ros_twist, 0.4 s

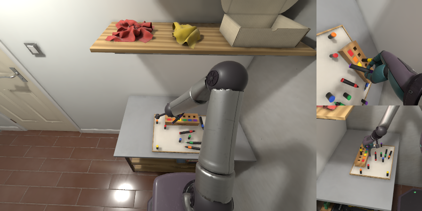R 539 34 152, -4 -43 -90, 99 11 -9, 3, tips 14 34 124, 16 59 125, 7 45 63, -10 43 56, -22 42 51. Base. Camera 20 157 869, 65 2 -76, 3 -100 0

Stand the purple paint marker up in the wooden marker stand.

twist: {linear: {x: 0.053, y: -0.114, z: 0.017}, angular: {x: -0.45, y: -0.27, z: 1.05}}
gripper: {position: 0.000}
thumb: {thumb_x: 0.000, thumb_y: 0.000, thumb_z: 0.000}
index: {index_x: 0.000, index_y: 0.000, index_z: 0.000}
middle: {middle_x: 0.000, middle_y: 0.000, middle_z: 0.000}
ring: {ring_x: 0.000, ring_y: 0.000, ring_z: 0.000}
little: {little_x: 0.000, little_y: 0.000, little_z: 0.000}
cmd_vel: {linear: {x: 0.000, y: 0.000}, angular: {z: 0.000}}
